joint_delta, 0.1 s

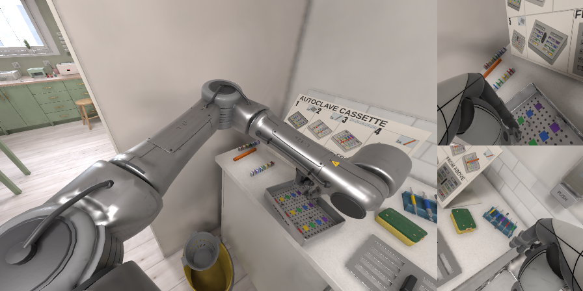R joints 67 119 -59 122 -81 54 -153, 455 -419 211, 0 0 -100, 100 0 0, 104, tips 9 -10 133, 25 112 135, 6 113 135, -11 113 131. L joints 95 29 -84 118 78 -112 155, 555 -1 87, 0 0 -100, -65 -76 0, 0, tips 17 -43 133, 18 -56 136, 7 -47 74, -11 -44 65. Torso joints 693. Base. Head 33 35. Camera 131 46 500, 68 45 -57, 55 -84 0

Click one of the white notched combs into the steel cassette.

R500504498501502496498500i500500500m500500500 L501499500501501498502501t501497499i500503499m500500500r500500500 B512502530
